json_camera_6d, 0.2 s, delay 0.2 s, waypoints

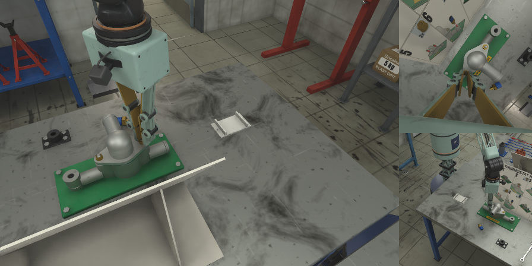R -127 -1 603, -2 68 73, -83 -42 36, 12. Camera 538, 2 -68 -73
{"arm": {"position": [-0.127, -0.001, 0.603], "rotation": [-0.554, 0.602, -0.575, -0.832, -0.418, 0.364], "gripper": 0.012}}

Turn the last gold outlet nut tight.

{"arm": {"position": [-0.124, 0.001, 0.601], "rotation": [-0.815, 0.417, -0.401, -0.579, -0.600, 0.552], "gripper": 0.000}}
